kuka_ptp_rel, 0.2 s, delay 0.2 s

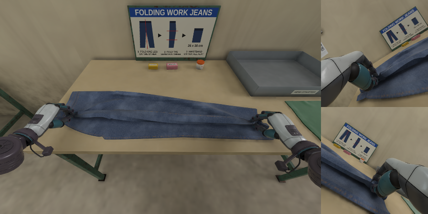R joints 78 101 -89 137 -42 -44 123, 548 -438 842, 61 0 -79, 79 0 61, 0, tips 23 52 152, 30 71 155, 6 67 153. L joints 91 97 -95 134 -34 -40 116, 590 435 846, 60 -1 -80, -80 0 -60, 0, tips 23 -52 151, 30 -70 154, 6 -67 153. Torso joints 365. Base. Head 0 49. Camera 236 0 1312, 66 0 -75, 0 -100 0

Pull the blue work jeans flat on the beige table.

R: PTP_REL {A1 0.09, A2 -0.06, A3 0.32, A4 -0.03, A5 0.55, A6 0.17, A7 -0.37}
R: GRIP(12.3)
R: SET_thumb({thumb_x -1.6, thumb_y -9.7, thumb_z 2.5})
R: SET_index({index_x 0.0, index_y 6.1, index_z 1.7})
R: SET_middle({middle_x -0.2, middle_y 4.9, middle_z 1.1})
L: PTP_REL {A1 0.06, A2 -0.14, A3 0.25, A4 -0.09, A5 0.47, A6 0.08, A7 -0.33}
L: GRIP(15.0)
L: SET_thumb({thumb_x -1.4, thumb_y 9.8, thumb_z 1.8})
L: SET_index({index_x 0.0, index_y -6.8, index_z 1.5})
L: SET_middle({middle_x -0.1, middle_y -5.0, middle_z 1.4})
